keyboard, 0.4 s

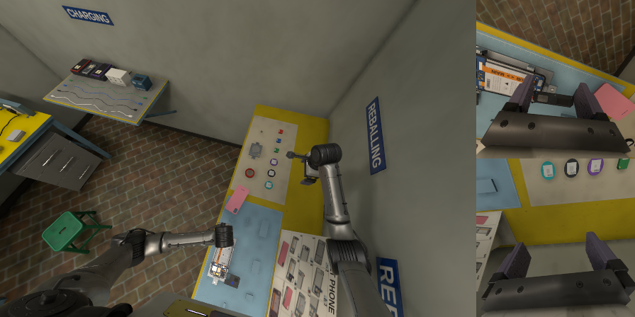R 300 659 257, -1 100 1, 19 -1 98, 94. L -88 860 11, -19 98 6, 10 -4 99, 68. Base. Camera 1799, 0 90 44, 100 0 0

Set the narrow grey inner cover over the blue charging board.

L> d16 r5 s7 k4 q31 j7 x2
